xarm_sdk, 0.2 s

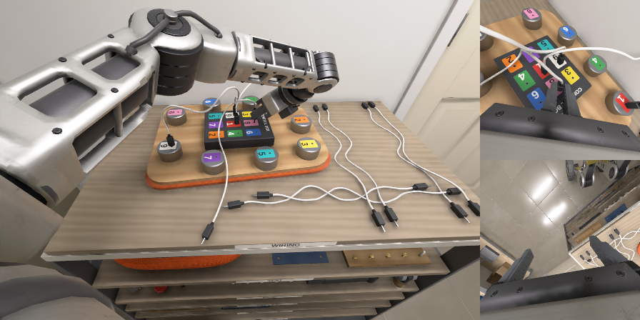R 342 -381 292, 0 0 -100, 0 100 0, 110. L 606 223 106, 21 67 -71, 96 -29 1, 12. Base. Head 26 43. Camera 113 36 426, 65 32 -69, 44 -90 0
right.set_servo_cartesian([341.6, -381.3, 292.4, 180.0, 0.1, 179.9])
right.set_gripper_position(850)
left.set_servo_cartesian([605.6, 222.8, 106.4, 179.3, -44.4, 73.9])
left.set_gripper_position(92)
base.move(0.0, 0.0, 0.0)
head.move(26.0, 43.5)

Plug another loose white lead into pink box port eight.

right.set_servo_cartesian([342.6, -380.9, 292.0, 180.0, 0.0, 180.0])
left.set_servo_cartesian([605.6, 223.3, 98.2, 179.7, -43.9, 73.6])
left.set_gripper_position(0)
base.move(0.0, 0.1, 0.0)
